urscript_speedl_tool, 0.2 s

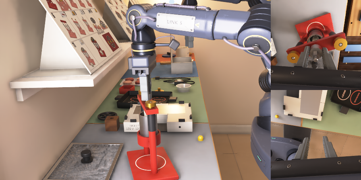R 214 181 1242, 0 100 0, -11 0 99, 32. L 15 260 831, 0 100 0, -26 0 -97, 29. Base. Camera 500, -2 28 96, 100 7 0

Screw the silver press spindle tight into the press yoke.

speedl(in_tool([0.000, 0.000, 0.000, 0.00, 0.00, 0.00]), a=5) # right
rq_move(180) # right
speedl(in_tool([0.000, 0.000, 0.000, 0.00, 0.00, 0.00]), a=5) # left
rq_move(151) # left
set_base([0.000, 0.000, 0.00])
